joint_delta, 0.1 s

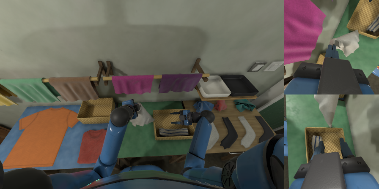R joints 30 -3 111 47 -103 -115, 445 -243 990, 34 62 -71, 90 0 43, 53. L joints -32 1 141 -9 -97 -54, 458 19 1158, 67 -24 -70, -74 -23 -63, 2. Torso joints 785. Base. Head -3 52. Camera 106 -3 1704, 62 -3 -78, -5 -100 0

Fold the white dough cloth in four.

R487484510510510505503 L523479524500503490498 B500500500
